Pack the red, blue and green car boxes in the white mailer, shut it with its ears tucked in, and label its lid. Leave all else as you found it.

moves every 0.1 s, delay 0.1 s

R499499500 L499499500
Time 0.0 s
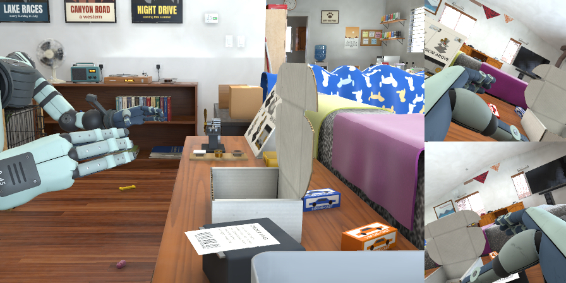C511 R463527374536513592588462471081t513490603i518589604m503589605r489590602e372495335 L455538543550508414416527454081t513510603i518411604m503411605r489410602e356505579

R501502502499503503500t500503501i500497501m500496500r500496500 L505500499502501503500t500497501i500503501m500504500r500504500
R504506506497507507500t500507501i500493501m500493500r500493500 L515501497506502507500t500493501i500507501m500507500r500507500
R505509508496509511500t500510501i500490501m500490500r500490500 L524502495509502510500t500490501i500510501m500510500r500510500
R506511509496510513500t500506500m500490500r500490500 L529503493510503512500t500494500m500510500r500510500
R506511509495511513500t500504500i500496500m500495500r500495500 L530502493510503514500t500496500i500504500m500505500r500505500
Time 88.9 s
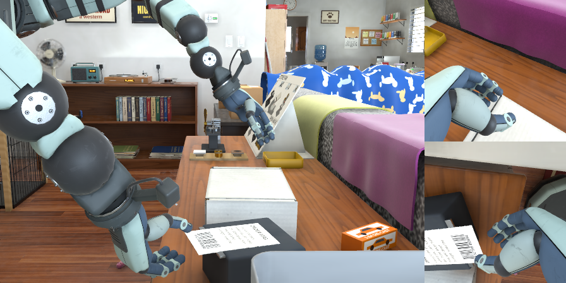C511 R489560385564527572470595491030t513518604i518560605m503561605r489561602e424466338 L530537475536571440443466426029t513482604i518440605m504440605r489439602e455453520

R511501505500499500500
R507500503
hold
hold
Rt500501500i500499500m501499500r500498500
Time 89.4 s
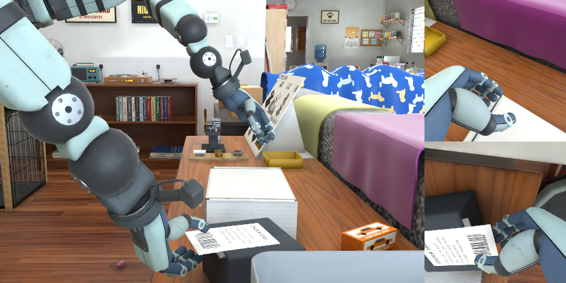C511 R494561386564527572470595491030t513518604i518560605m503561605r489561602e428467340 L530537475536571440443466426029t513482604i518440605m504440605r489439602e455453520

Rt500504500i500496500m501496500r500495500
R499499501m500496500r500495500
Rt500504500i500495500m500496500r500494500
Rt500504500i500495500m500496500r500494500
Rt500504500i500495500m500496500r500494500
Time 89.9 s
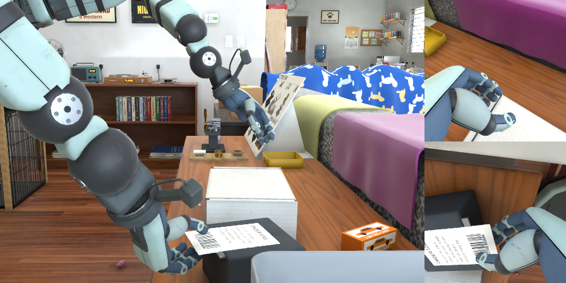C511 R494561386564527572470595491023t513522604i518556605m503557605r489556602e428467340 L530537475536571440443466426029t513482604i518440605m504440605r489439602e455453520

Rt500504500i500495500m500496500r500494500
Rt500504500i500495500m500496500r500494500
Rt500504500i500495500m500496500r500494500
Rt500504500i500495500m500496500r500494500
Rt500504500i500495500m500495500
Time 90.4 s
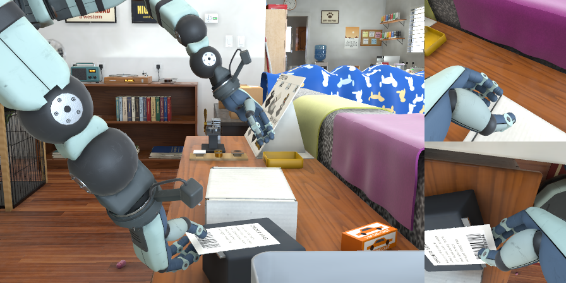C511 R494561386564527572470595491010t513528604i518549605m503551605r489546603e428467340 L529537475536571440443466426029t513482604i518440605m504440605r489439602e455453520

Rt499504500i500495500m500495500
Rt499504500i500496500m500495500
Rt500505500m500495500
Rt500501500m500500499r500498500
Rt501507497i500496498m500499499r500496500
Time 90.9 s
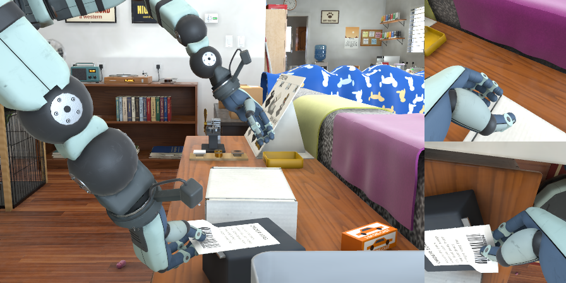C511 R494561386564527572470595491000t512532605i518543606m503545606r489542603e428467340 L529537475536571440443466426029t513482604i518440605m504440605r489439602e455453520

Rt501512495i499493497m500498498
R499498501t502514494i499491496m500497498
R499493501m500496498
R499487501499501500500
R500484501
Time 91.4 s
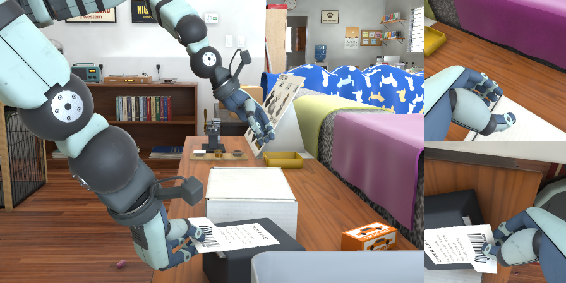C511 R494559386564527572470595491000t513534604i518542605m503544604r489539603e428466340 L530537475536571440443466426029t513482604i518440605m504440605r489439602e455453520

R500483502
R501480502
R502475502
R502471501
R501470504
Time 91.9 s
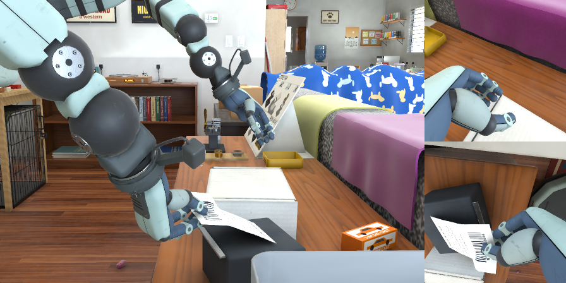C511 R495549387564527571470595491000t513534604i518542605m503544604r489539603e424460339 L530537475536571440443466426029t513482604i518440605m504440605r489439602e455453520

R502475517500502500500
R504481532500504500500
R507489544500506500500
R509497550500507500500t501511496i499491496m501498499
R509500553500507500500
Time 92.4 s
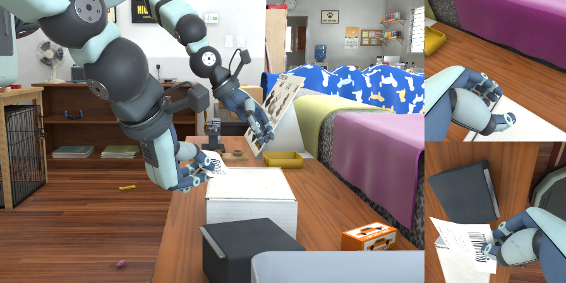C511 R498538399568527568470595492000t513534604i518542605m503544604r489539603e426453342 L529537475536571440443466426029t513482604i518440605m504440605r489439602e455453520

R509500553500507500500
R508500552501507500500
R508499552501508500500
R509499552500508500500
R509500552500507500500
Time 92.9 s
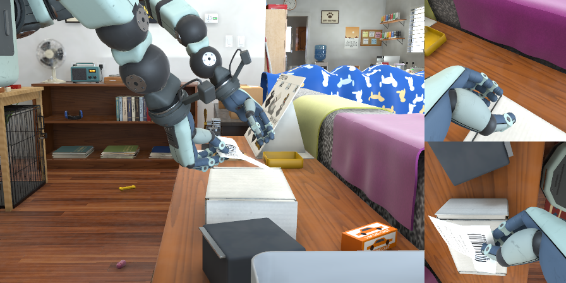C511 R504538427577527557469595497000t513534604i518542605m504544604r489539603e444452361 L530537475536571440443466426029t513482604i518440605m504440605r489439602e455453520

R508500551500507500500
R507500546500507500500
R506499535500505500500
R504499524500503500500
R501499511
